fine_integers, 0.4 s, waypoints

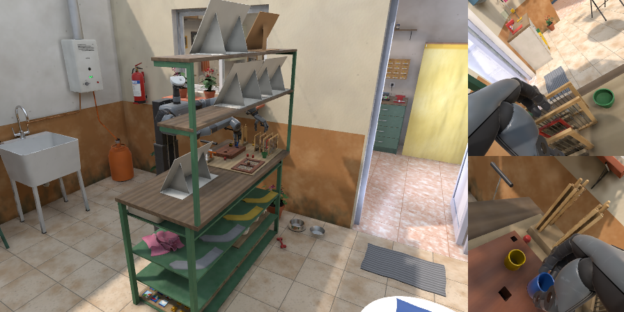R 500 235 994, 0 -1 -100, -32 95 -1, 24, tips 17 28 123, 25 68 125, 6 68 124, -14 43 56. L 685 332 1113, 0 -1 -100, -98 -18 0, 64, tips 16 -7 124, 27 -86 124, 6 -87 124, -13 -40 66. Base. Camera 1816 -1953 1857, -49 80 -36, 85 52 0
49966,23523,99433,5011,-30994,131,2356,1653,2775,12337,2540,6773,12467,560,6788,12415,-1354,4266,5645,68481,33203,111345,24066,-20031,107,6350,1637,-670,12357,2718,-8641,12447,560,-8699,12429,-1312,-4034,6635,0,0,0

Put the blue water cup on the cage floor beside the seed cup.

50005,24653,99020,4993,-31060,55,921,1810,4211,11958,2448,6043,12301,560,6128,12198,-1339,4230,5677,68464,33099,111329,24073,-20035,92,6387,1646,-647,12355,2725,-8659,12447,560,-8718,12431,-1331,-4048,6557,57,-1,5
